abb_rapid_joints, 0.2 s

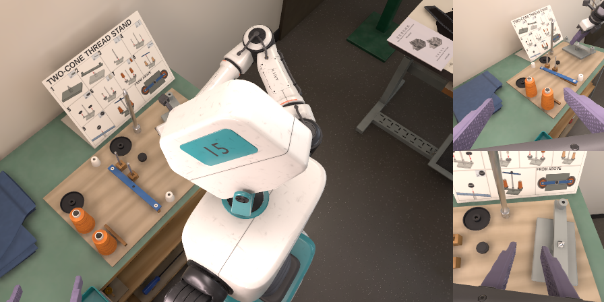R joints 98 43 -111 125 -126 84 111, 476 -213 138, 49 -22 -85, -40 -92 1, 45. L joints -14 52 57 119 -71 94 -33, 367 375 317, 56 -63 -54, -74 -67 1, 128. Torso joints 394. Base. Camera -78 318 1334, 25 -41 -88, -84 -54 1
T_ROB_R: MoveAbsJ [97.8,42.7,-111.5,124.7,-125.6,84.3,111.2], vmax, fine, tool0;
T_ROB_R: g_MoveTo 44.8;
T_ROB_L: MoveAbsJ [-13.9,51.6,57.2,118.9,-71.0,94.3,-33.4], vmax, fine, tool0;
T_ROB_L: g_MoveTo 128.0;
Set_torso [394.2];
Set_base [0.0,0.0,0.0];

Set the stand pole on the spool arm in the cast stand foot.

T_ROB_R: MoveAbsJ [100.9,40.5,-105.3,113.2,-109.5,81.4,96.7], vmax, fine, tool0;
Set_base [-0.2,0.0,0.0];
